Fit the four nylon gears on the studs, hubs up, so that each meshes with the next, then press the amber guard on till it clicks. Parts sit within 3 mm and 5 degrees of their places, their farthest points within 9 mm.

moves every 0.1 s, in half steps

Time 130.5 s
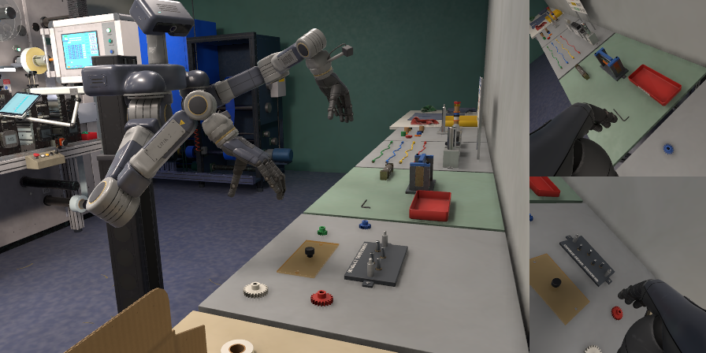C513 R491571503500600500598500482096t515488623i521606624m504606625r487607622l472604602e408572498 L556539593503597478438484423096t515512623i521394624m504394625r487393622l472396602e507500654

R498498502 L498498504
Le504510496
Le509524495
L498500502e511532493
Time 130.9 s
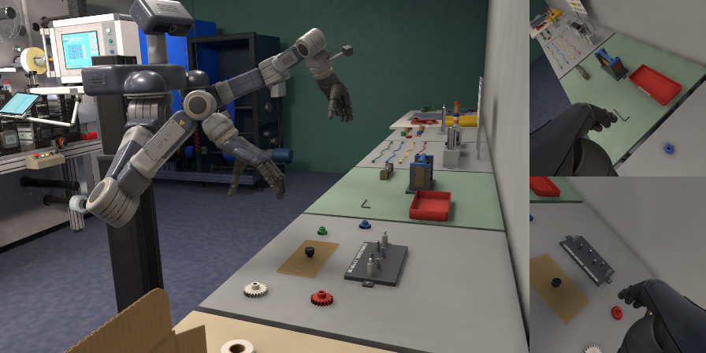C513 R491571503500600500598500482096t515488623i521606624m504606625r487607622l472604602e408572498 L556539593503597478438484423096t515512623i521394624m504394625r487393622l472396602e508502654

Le511534489
hold
hold
hold
B500499500
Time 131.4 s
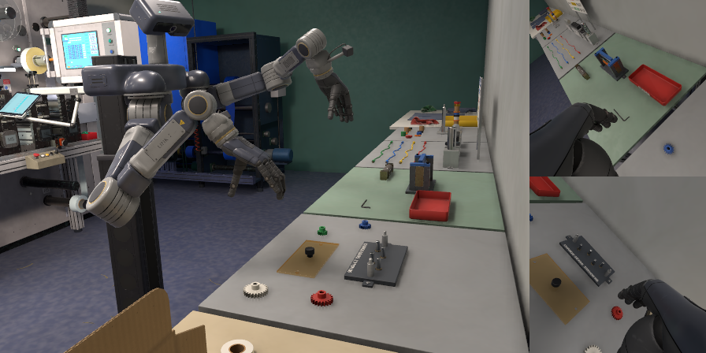C513 R491571503500600500598500482096t515488623i521606624m504606625r487607622l472604602e408572498 L556539593503598478438484423096t515512623i521394624m504394625r487393622l472396602e509506653

B500494497
B500485493
B501474489
R497502494 B501465486
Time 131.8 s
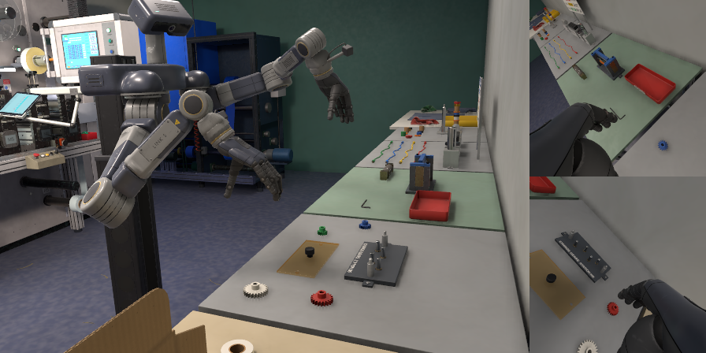C513 R488571497500600500598500481096t515488623i521606624m504606625r487607622l472604602e405572492 L555539586502597477436484425096t515512623i521394624m504394625r487393622l472396602e509506645

B500457482
B500451479
B500446477
B501442475
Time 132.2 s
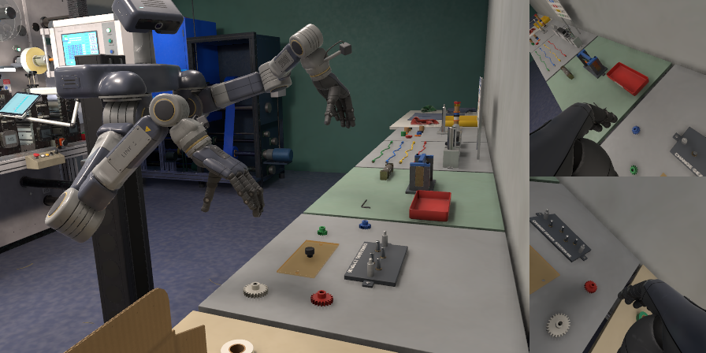C513 R479571474500600500597500476096t515488623i521606624m504606625r487607622l472604602e394572472 L550539559501597478432484428096t515512623i521394624m504394625r487393622l472396602e507506619

B500439474
B500439474
B500440475
B501443475
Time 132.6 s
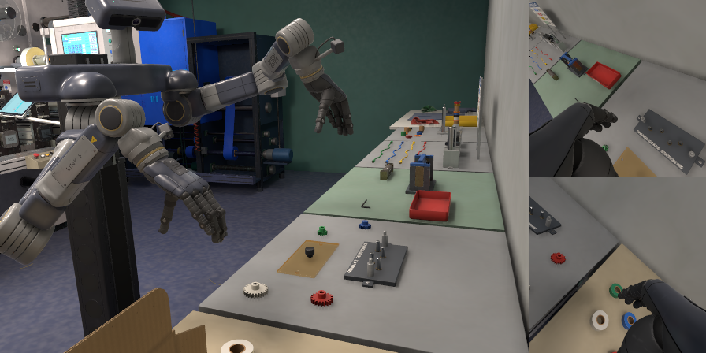C513 R460572439500600500594500467096t515488623i521606624m504606625r487607622l472604602e378572447 L538539518499598478426484434096t515512623i521394624m504394625r487393622l472396602e502506585

B500447477
B500453480
B501460483
B501468486
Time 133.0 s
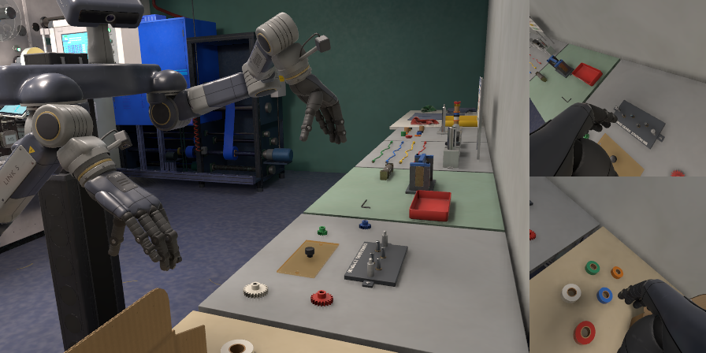C513 R445572415500600501592500461096t515488623i521606624m504606625r487607622l472604602e364572429 L528539489498598478422485439096t515512623i521394624m504394625r487393622l472396602e496506559

B500476490
B500486494
hold
hold
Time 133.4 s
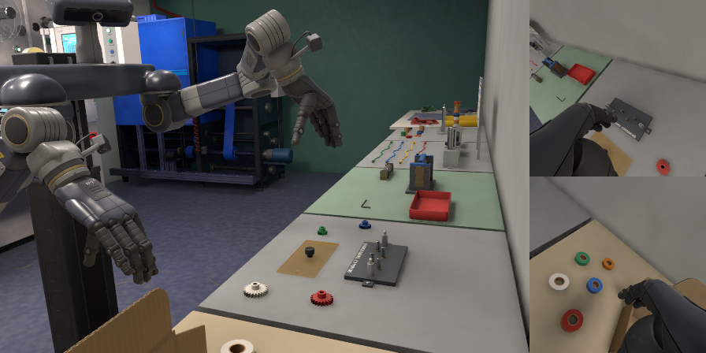C513 R440572408500600501591500459096t515488623i521606624m504606625r487607622l472604602e359572423 L524539480497598478421485441096t515512623i521394624m504394625r487393622l472396602e494506550

hold
hold
hold
hold
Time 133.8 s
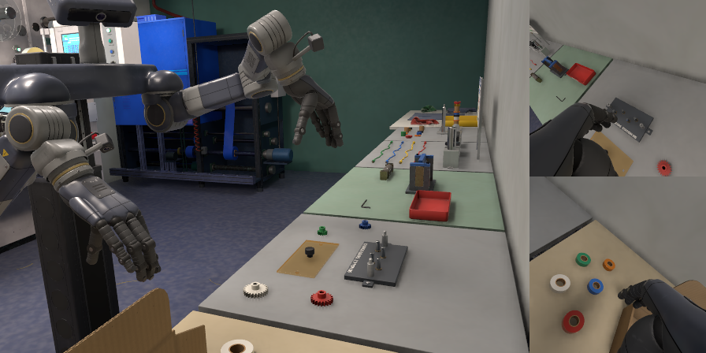C513 R441571409500600500591500459096t515488623i521606624m504606625r487607622l472604602e359572423 L525539481497597478421484441096t515512623i521394624m504394625r487393622l472396602e494506550

hold
hold
hold
hold
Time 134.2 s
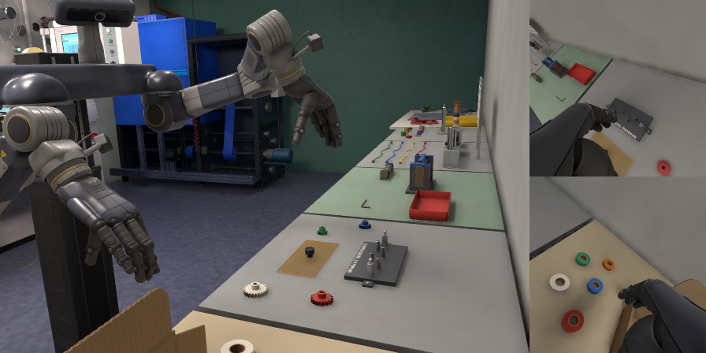C513 R440571409500600500591500459096t515488623i521606624m504606625r487607622l472604602e359572423 L525539480497597478421484441096t515512623i521394624m504394625r487393622l472396602e494506550

hold
Li499500500m500510500r500504501
Li497500500m500534493r500524499l501512505
Li495500500m501555471r501558481l505543504
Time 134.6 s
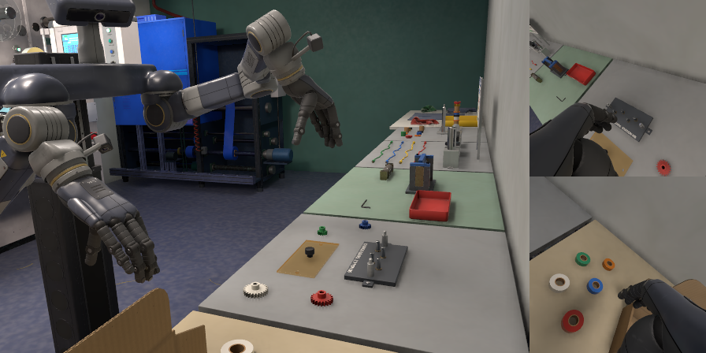C513 R440571408500600500591500459096t515488623i521606624m504606625r487607622l472604602e359572423 L525539480497598478421484441096t515512623i520394624m504408625r487401623l472398604e494506550

Li495500500m502549457r502559455l507563480
Lm502526462r503537450l505550456
Ll503522458
Lm500502493r501501489l501502478
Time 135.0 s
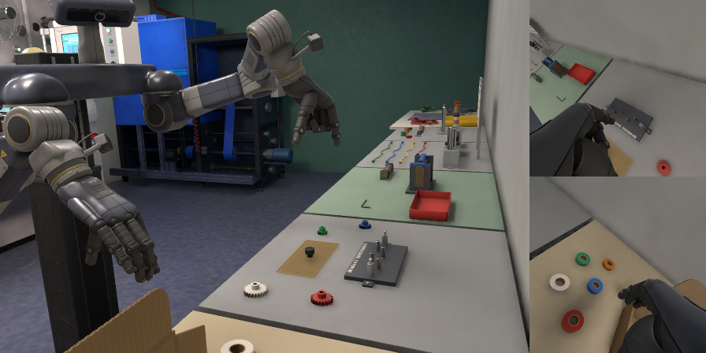C513 R440571408500600500591500459096t515488623i521606624m504606625r487607622l472604602e359572423 L525539480497598478421484441072t515512623i515395624m506456580r490460572l478463568e494506550

Lm500501495l500498493
Lm500500496r500500498l500499496
Lr500500496
hold
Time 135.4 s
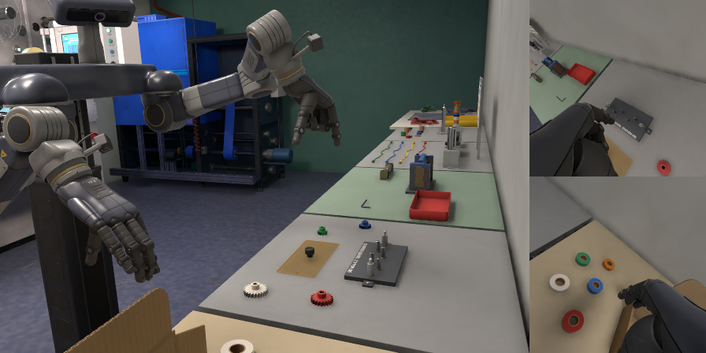C513 R440571408500600500591500459096t515488623i521606624m504606625r487607622l472604602e359572423 L525539480497597478421484441072t515512623i515395624m506456575r490460568l479461560e494506550

hold
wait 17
Lt500499500i500502501
L498502504t500491502i500515502
L498510502498502498500t500488501i500517501
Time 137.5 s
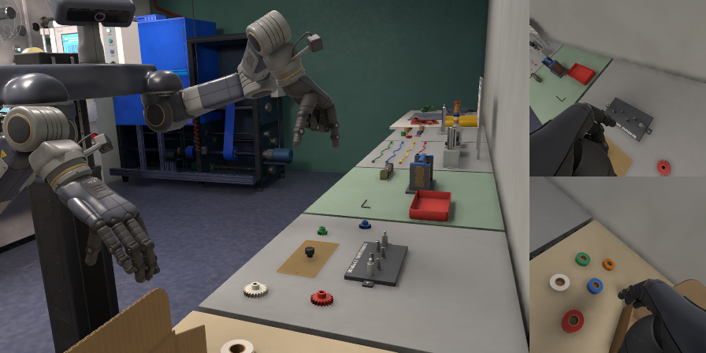C513 R440571408500600500591500459096t515488623i521606624m504606625r487607622l472604602e359572423 L525539480497597478421484441062t515507624i515404626m506456575r490460566l479461560e494506550

L498530502494504495500t500485501i500513500
L498550500493508493500t500489500i500510500
L500576500489512491500t500489500i500513500
L498596500483516486500t500488500e523552545
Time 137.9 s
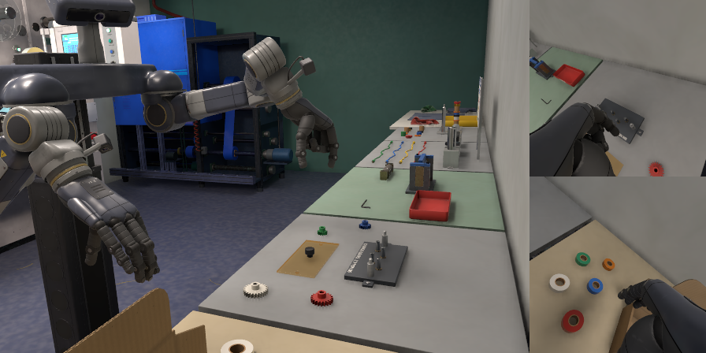C513 R440571408500600500591500459096t515488623i521606624m504606625r487607622l472604602e359572423 L525550479501596473417486446042t515494625i515418626m506456575r490460566l479461560e498513555

L496606500482518484500t500489500i500505500
L496610500482518484500t500496500i500505500m500500499
L496612500480518484500t501482497i502521496m500500497r500499498l500499498e513570548
L496612500480520484500t500498500i500501500m500501500r500499500l500499500e505568545
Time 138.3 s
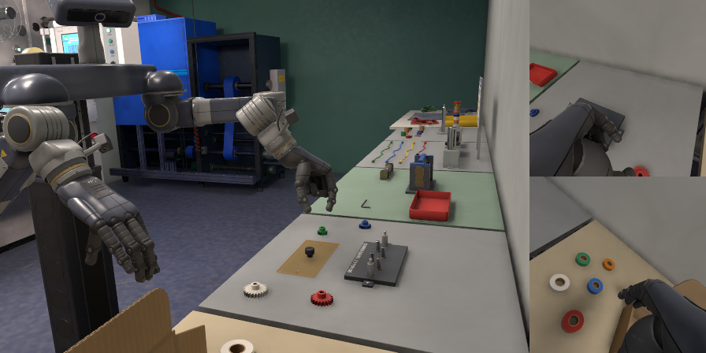C513 R440571408500600500591500459096t515488623i521606624m504606625r487607622l472604602e359572423 L525577478508590457408490462017t516477624i516435624m506456573r490460565l479461559e501527566

L496612500480520484500m500500501e501568546
L496612498480520484500t499506501r500500501l500500501e496572540
L498610498482518484500e490574531
L498602500483516486500e485570525
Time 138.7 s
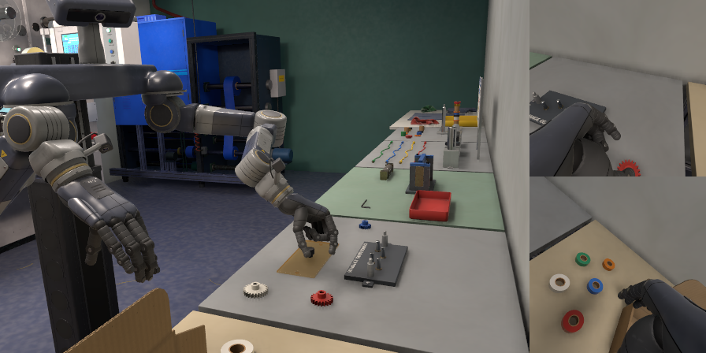C513 R441571408500600500591500459096t515488623i521606624m504606625r487607622l472604602e359572423 L524601476511582444403497477026t515482625i515425625m506456574r490459566l478460560e500543575

L498586502489510491500e486556515
L498564502493506493500e487542505
L502536500
L502516502
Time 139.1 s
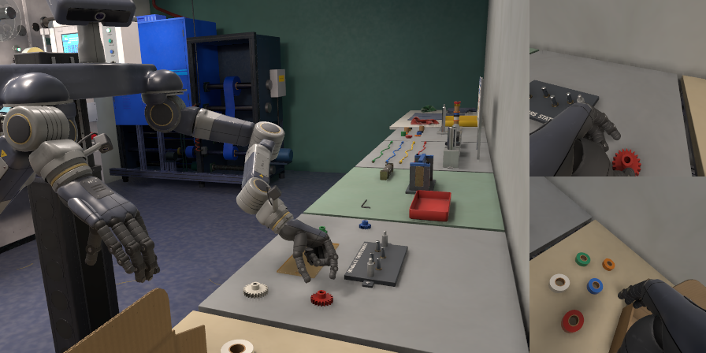C513 R440571408500600500591500459096t515488623i521606624m504606625r487607622l472604602e359572423 L524613476512579440402500481026t515482625i515425625m506456574r490459566l478460560e498552577

L500506502
hold
hold
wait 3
L500496504
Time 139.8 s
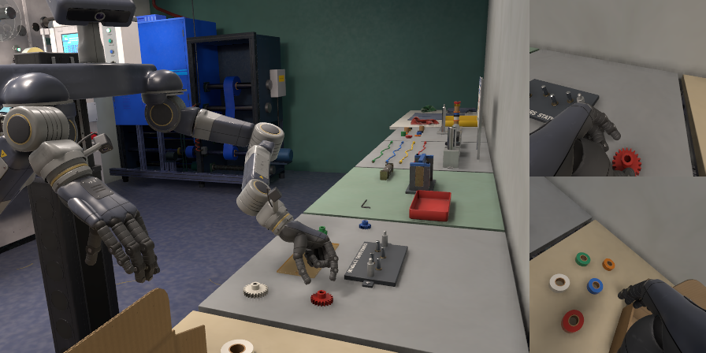C513 R440571408500600500591500459096t515488623i521606624m504606625r487607622l472604602e359572423 L524613476512579440402500481026t515482625i515425625m506456574r490459566l478460560e498553576

hold
hold
hold
L498510496t500494500i500505500
L501520490
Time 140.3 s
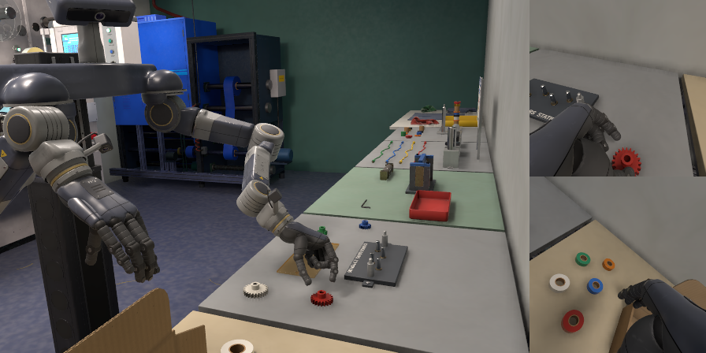C513 R440571409500600500591500459096t515488623i521606624m504606625r487607622l472604602e359572423 L524615475512579440402500481022t515479625i515427626m506456574r490459566l478460560e497553576

L501526490t500494500i500505500
L501526494t500495500i500505500e496512483
L498520498t500495500i500505500
L498510500t500496500i500505500
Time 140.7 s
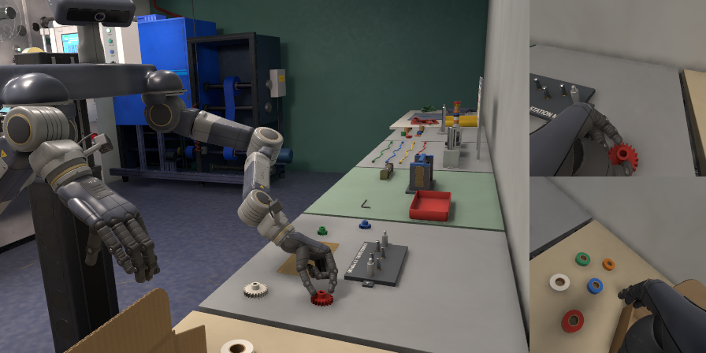C513 R440571408500600500591500459096t515488623i521606624m504606625r487607622l472604602e359572423 L525620474512579440402500481013t515472625i515433626m506456574r490459566l478460560e497556573

Lt500495500i500505500
L500500502t500496500i500505500
Lt500496500i500506500
Lt500495500i500506500
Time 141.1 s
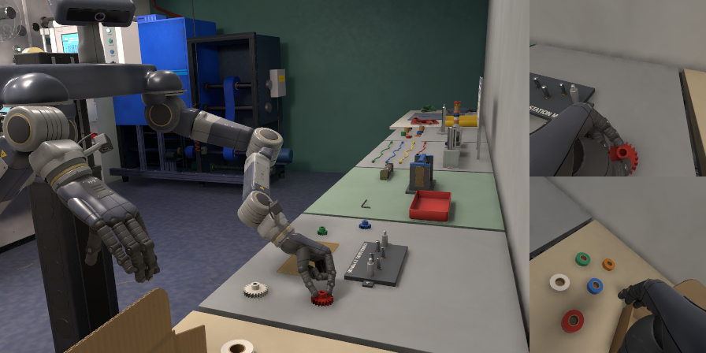C513 R440571408500600500591500459096t515488623i521606624m504606625r487607622l472604602e359572423 L525620474512579440402500481007t515469625i515438626m506456574r490459566l478460560e496556573

Lt500497499i500504499
Lt500492497i501507497m500500498r500500498l501500498
Lt501488496i502511496m500500497r500500497
Lm500500497l501500497
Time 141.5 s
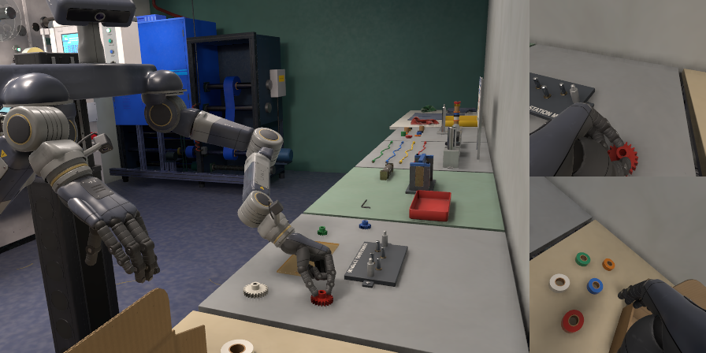C513 R440571408500600500591500459096t515488623i521606624m504606625r487607622l472604602e359572423 L525620474512579440402500481005t515468624i516439625m506456572r490460564l479460558e496556573

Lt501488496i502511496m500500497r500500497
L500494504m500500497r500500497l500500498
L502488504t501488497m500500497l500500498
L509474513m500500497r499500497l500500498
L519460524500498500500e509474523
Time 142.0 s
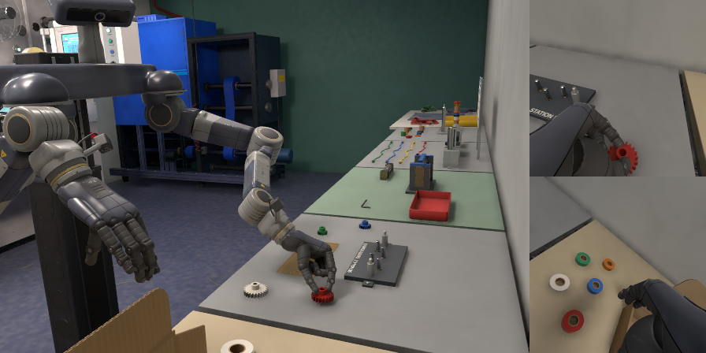C513 R440571408500600500591500459096t515488623i521606624m504606625r487607622l472604602e359572423 L525617474512579440402500481005t515468624i516439625m506456568r490460561l479460555e497555575

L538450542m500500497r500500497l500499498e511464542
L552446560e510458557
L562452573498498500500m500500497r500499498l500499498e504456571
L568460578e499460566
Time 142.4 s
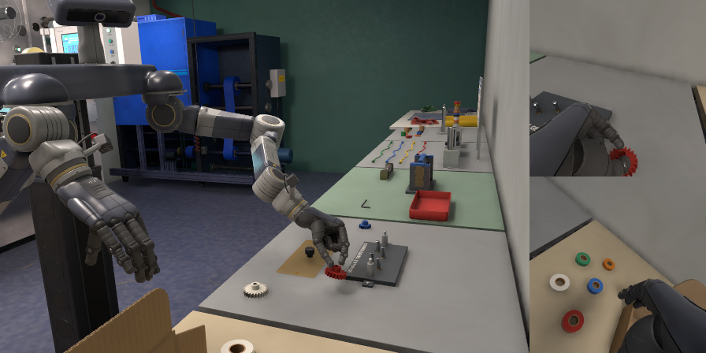C513 R440571408500600500591500459096t515488623i521606624m504606625r487607622l472604602e359572423 L536607486513579440402500479000t516461623i517446623m507456565r490460558l478459553e499546587

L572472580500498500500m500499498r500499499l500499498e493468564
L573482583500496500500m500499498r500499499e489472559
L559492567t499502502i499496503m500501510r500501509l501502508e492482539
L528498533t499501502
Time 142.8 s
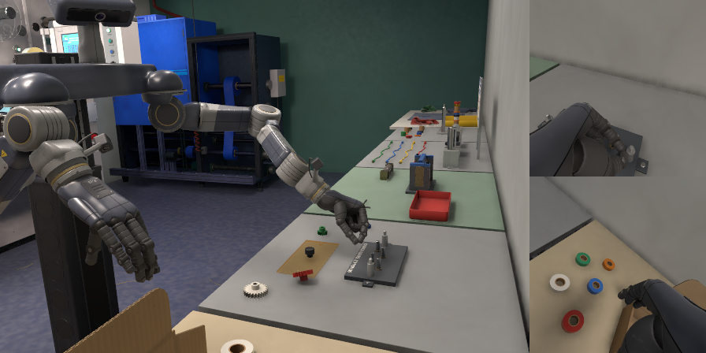C513 R441571409500600500591500459096t515488623i521606624m504606625r487607622l472604602e359572423 L551603502514579440403500477000t516460623i517446623m507456565r490459559l479459553e497540599

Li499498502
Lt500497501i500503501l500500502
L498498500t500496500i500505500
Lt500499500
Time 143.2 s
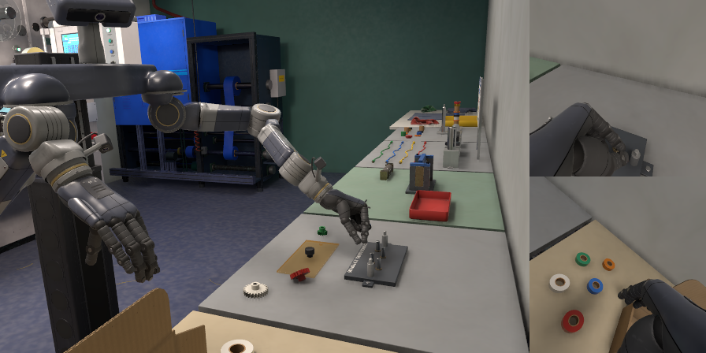C513 R440571408500600500591500459096t515488623i521606624m504606625r487607622l472604602e359572423 L552603503514579440403500477000t515459625i516445626m507457574r490460566l479461560e497540600

Lt500499499i500502499
L496498502502500500500t500509501i499491501
L490496501506498503500t500525501i499475501
L480496498511496505500t500532500i499469500
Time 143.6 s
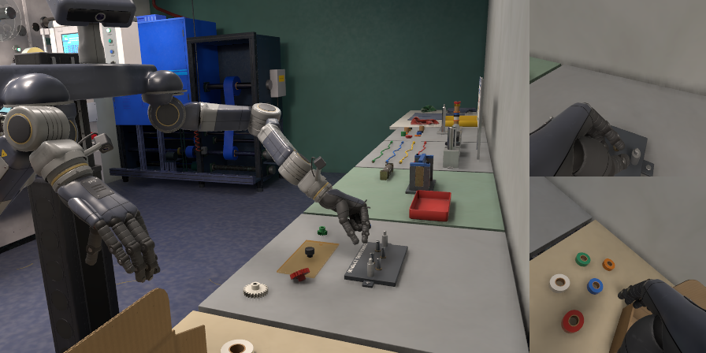C513 R441571409500600500591500459096t515488623i521606624m504606625r487607622l472604602e359572423 L552603503514579441403499477000t515463625i516442627m507457574r490460566l479461560e497539599

L470496495519494508500t500525499i499476499
L459498489527492511500i500488498
L455500489533490514500
L455504489535490514500e516468427
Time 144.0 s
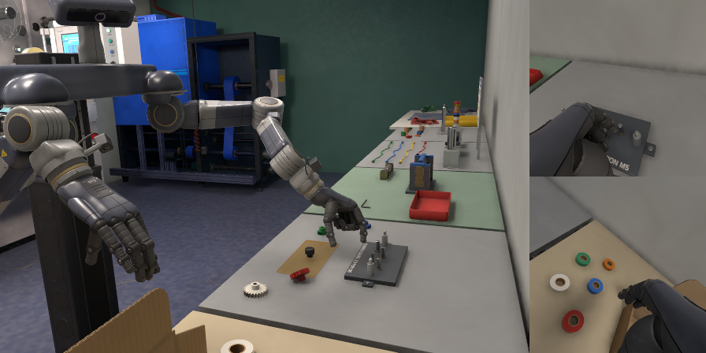C513 R441571409500600500591500459096t515488623i521606624m504606625r487607622l472604602e359572423 L544603502511589455404497471042t515492625i515414626m507457574r490460566l479461560e500534590

L457506489535490514500
L457508489535490514500
L457508489534490516500
L457510491534488516500
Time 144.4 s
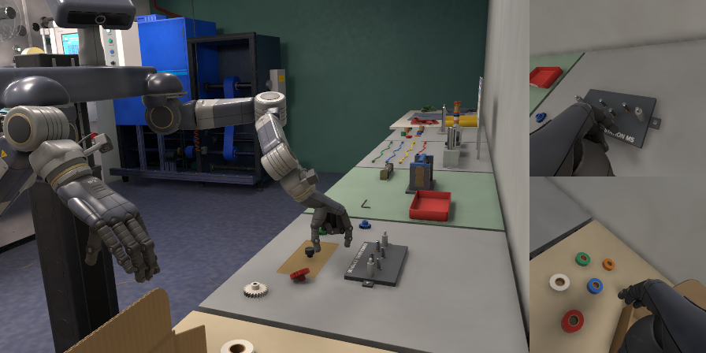C513 R440571408500600500591500459096t515488623i521606624m504606625r487607622l472604602e359572422 L534605500502599483408495462043t515493625i515413625m507457574r490460566l479461560e502530573

L457510489535488514500
L457512489535490514500
L459514491535490514500e482506413
L459518491535490514500e476512413
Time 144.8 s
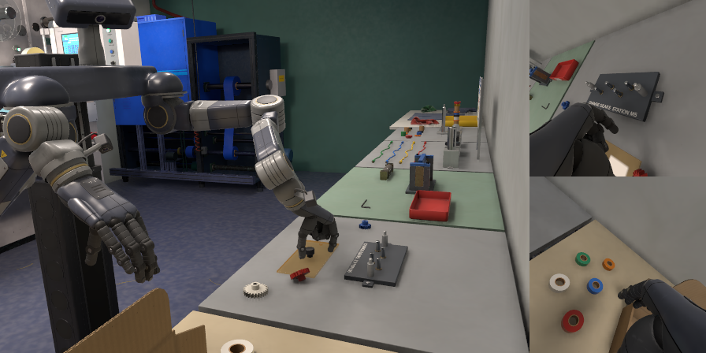C513 R441571408500600500591500459096t515488623i521606624m504606625r487607622l472604602e359572423 L524608499492599509412497453043t515493625i515413625m507457574r490460566l479461560e499531556

L461520492533490514500
L462520494525492511500
L472516495517494506500
L482512498510498503500
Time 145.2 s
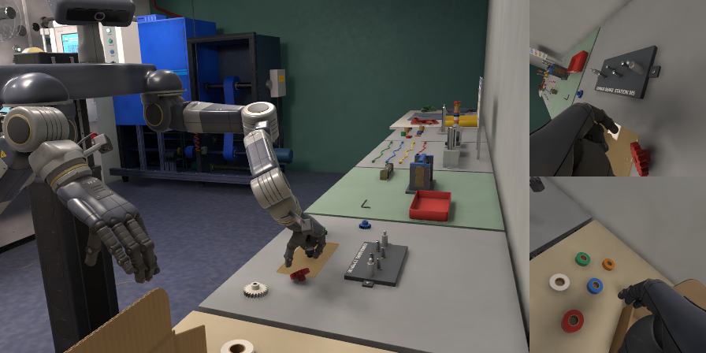C513 R440572408500600500591500459096t515488623i521606624m504606625r487607622l472604602e359572423 L516612497483595528415500447043t515493625i515413625m507457574r490460566l479461560e494536542

L490508501
L496502504500500500500
hold
hold
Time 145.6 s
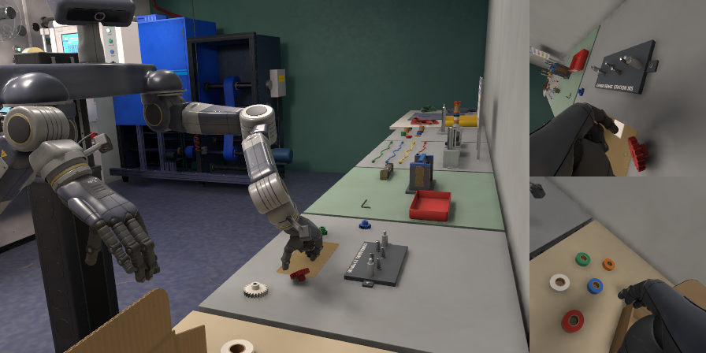C513 R440571409500600500591500459096t515488623i521606624m504606625r487607622l472604602e359572423 L515613497482594529415500447043t515493625i515413625m507457574r490460566l479461560e493537541

L500512502t501499500i500502500
L500524502t501496500i500506500
L498528504t500496500
L500526504i500505500
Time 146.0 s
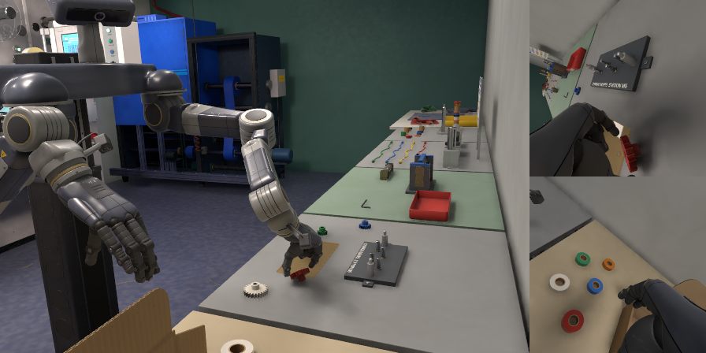C513 R440571408500600500591500459096t515488623i521606624m504606625r487607622l472604602e359572423 L515618497482594529415500447037t515490625i515419625m507457574r490460566l479461560e492539541

L500518504t500497500i500505500
L500510504t500497500i500505500
Lt500497500i500505500
L500500502t500497500i500505500
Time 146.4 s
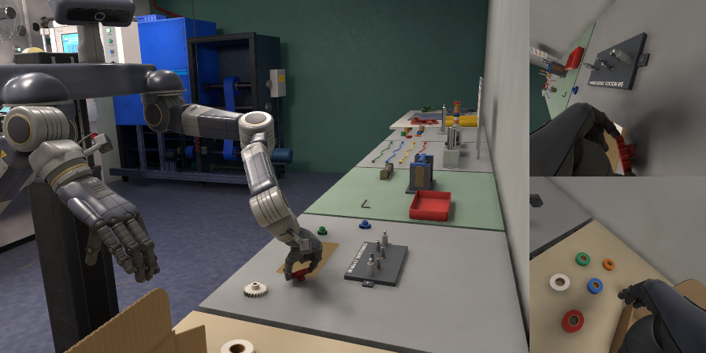C513 R440571408500600500591500459096t515488623i521606624m504606625r487607622l472604602e359572423 L515620498482594529415500447032t515487625i515424625m507457574r490460566l479461560e492541540

Lt500496500i500505500
Lt500501500i500499500
Lt500496499i500503499r500500499
Lt501492499i501508499m500500498r500500497l500500498
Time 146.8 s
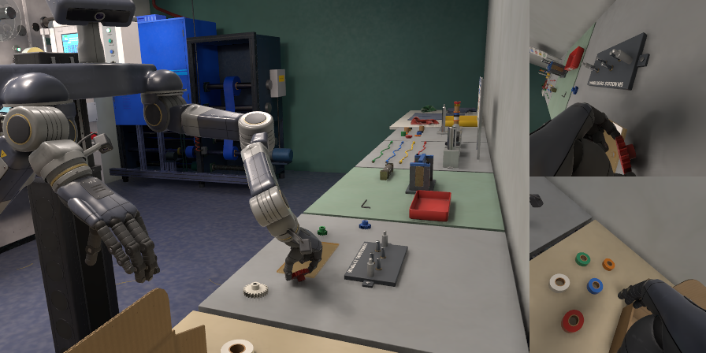C513 R440571408500600500591500459096t515488623i521606624m504606625r487607622l472604602e359572423 L515620497482594529415500447030t515486624i515426625m507457574r490460566l479461560e492541540

Lt501488498i501512498m500500497l501500497
Lm500500497r500500497
Lt500488499i501512498m500500497r500500497l501499497
L498494502498500500500m500500497r500500497
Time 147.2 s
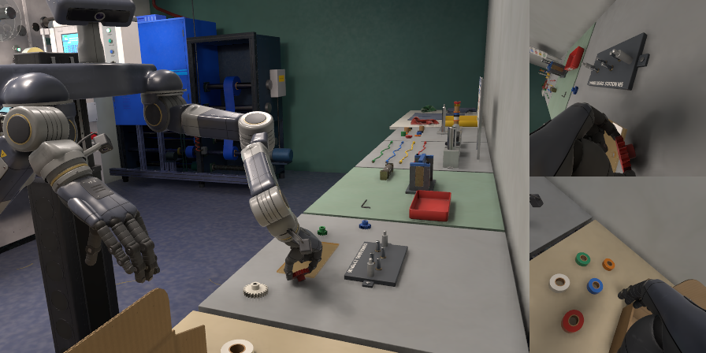C513 R440571408500600500591500459096t515488623i521606624m504606625r487607622l472604602e359572423 L515620497482594529415500447028t515484624i515427625m507457570r490460562l479460556e492541540

L498488504494500497500m500500497r500500497l500500498
L498484504487504494500m500500497r500500497l500500498
L498484502477506491500e523478543
L496482500471506487500m500500497r500499498l500499498e523476547
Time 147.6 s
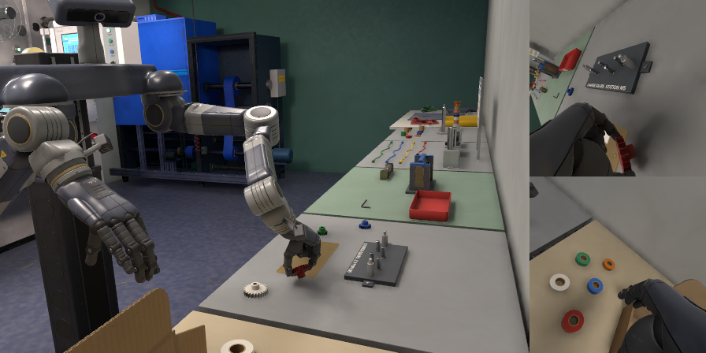C513 R440572408500600500591500459096t515488623i521606624m504606625r487607622l472604602e359572423 L515618497487597520414498449028t515484624i515427625m507456567r490460559l479460554e495538546

L496484498467508486500e522480555
L497486494465510486500
L497492492466508484500m500499498r499499498l500499499
L497494490464508484500
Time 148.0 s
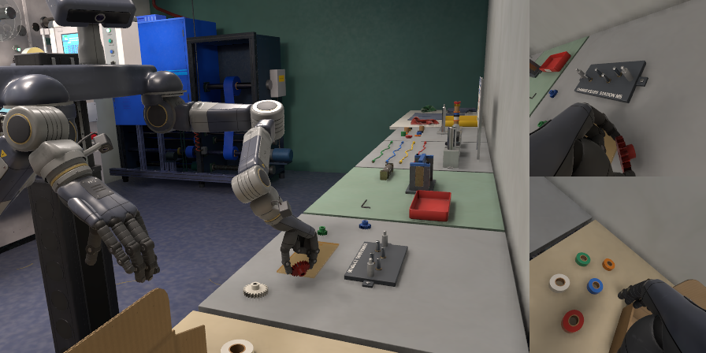C513 R440571408500600500591500459096t515488623i521606624m504606625r487607622l472604602e359572423 L515615494500600492410496456028t515484624i515427625m507456564r490459557l479459552e499535557

L497498492464508484500
L497500492466508484500m500499499r500498499l500499499
L497502492465508486500e504508539
L497502492465510486500
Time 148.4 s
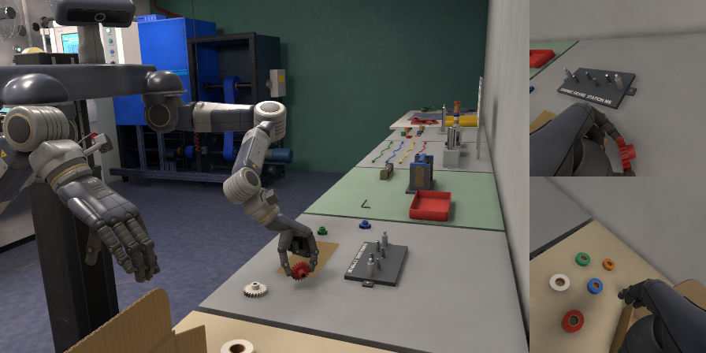C513 R440571408500600500591500459096t515488623i521606624m504606625r487607622l472604602e359572423 L515615491508595469407496462029t515484624i515427625m507455563r490457556l478458551e501537567

L497504492466510484500e499534546
L497508490466508484500e490568551
L499508490466508484500e481582558
L499508492467508486500e476578556
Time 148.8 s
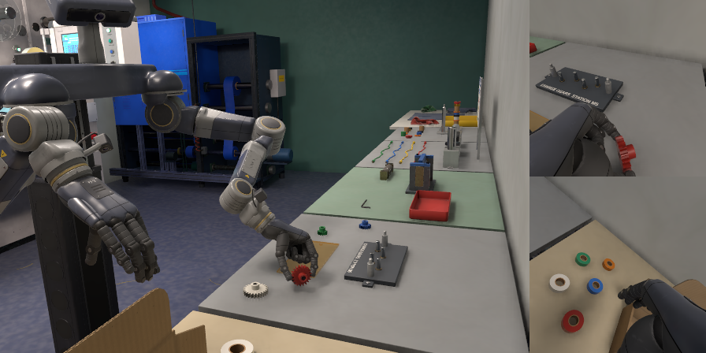C513 R441571408500600500591500459096t515488623i521606624m504606625r487607622l472604602e359572423 L515616487516581443405498470029t515484624i515427625m507455562r490457556l478458551e499549578

L499510494471506487500e473570545
L499510494481504492500e477552530
L498508496491502495500e484534516
hold
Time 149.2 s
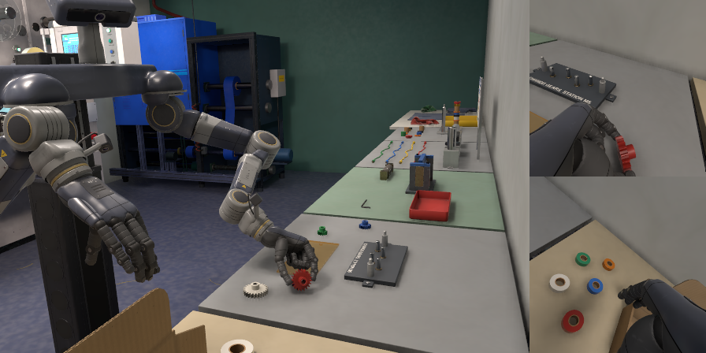C513 R440571409500600500591500459096t515488623i521606624m504606625r487607622l472604602e359572423 L515618485518572433404500473029t515484624i515427625m507455562r490457556l478458551e494560585

hold
hold
hold
L502502504498500500500t500490499i501510499e493510505
L504506504t500492499i501508499e489516509
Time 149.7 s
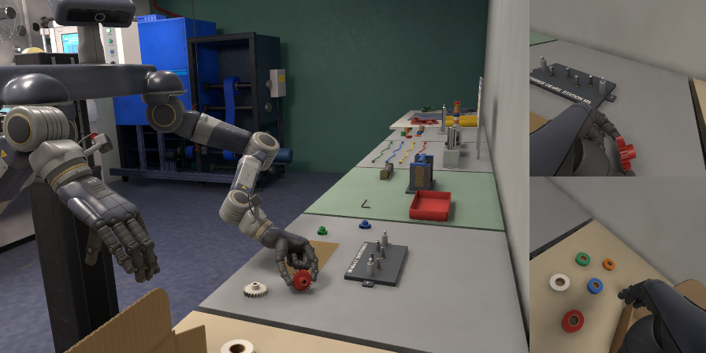C513 R440571408500600500591500459096t515488623i521606624m504606625r487607622l472604602e359572423 L515619485519572433404500473029t515484624i515427626m507455562r490457556l478458551e494561585

L501506508504500500500t500493499i501507499m500500501r500500501l500501500e491516509
L499504512506500501500t501494500m500501502l501501501e493512507
L495502511508500503500i501506499r500501502e497504506
L495504511508500503500t500495500m500501502l501501502e502496500
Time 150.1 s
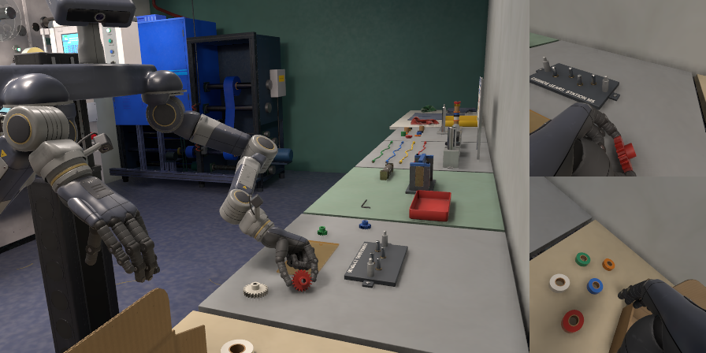C513 R440571409500600500591500459096t515488623i521606624m504606625r487607622l472604602e359572423 L515619487518575436404500473029t516485625i515427626m507456564r490458557l479459552e492564587

L497504512508500501500i500505499m500500502r500501502
L497506512508500501500t499495499m500500502
L497508510508500503500m500500502l500500501
L497508508508500503500r500500501l500500501
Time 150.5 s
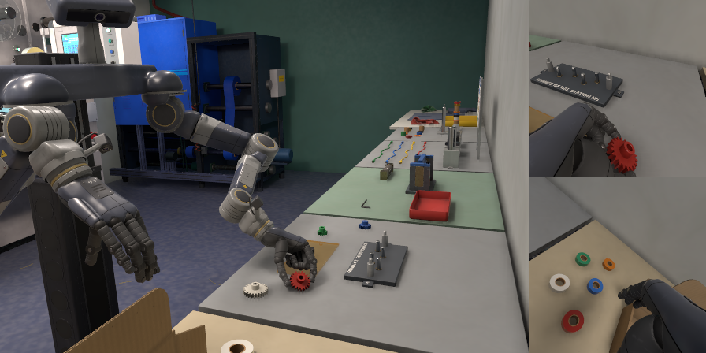C513 R440571409500600500591500459096t515488623i521606624m504606625r487607622l472604602e359572423 L514621489517578440404500473029t515485624i515427625m507456566r490458559l479459553e493563587

L497506508508500503500
L497504508508500503500
Lm500500501
Lr500500501
